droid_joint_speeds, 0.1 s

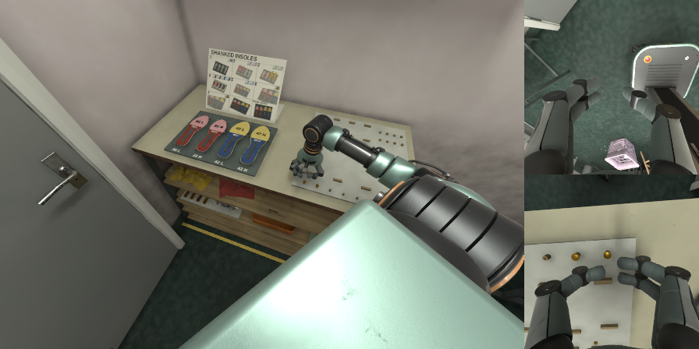R joints -5 56 104 55 -92 -21, 399 -464 888, 1 0 -100, 84 54 0, 14, tips 0 -17 129, 12 15 131, -12 15 131. L joints -38 9 128 0 -92 89, 207 290 774, -3 13 -99, -11 -99 -12, 30, tips 0 24 145, 12 -23 147, -12 -23 147. Torso joints 758. Base. Head -36 52. Camera 111 -46 1512, 50 -36 -79, -59 -81 0

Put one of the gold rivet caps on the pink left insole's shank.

[-0.02, 0.02, 0.01, 0.02, 0.02, 0.01, 0.88, 0.000, 0.000, 0.000, 0.000, 0.000, 0.000, 0.000, 0.000, 0.000, 0.00, 0.00, 0.00, 0.00, 0.00, 0.00, 0.76, 0.000, 0.000, 0.000, 0.000, 0.000, 0.000, 0.000, 0.000, 0.000, 0.000, 0.000, 0.000, 0.00, 0.00, 0.00]
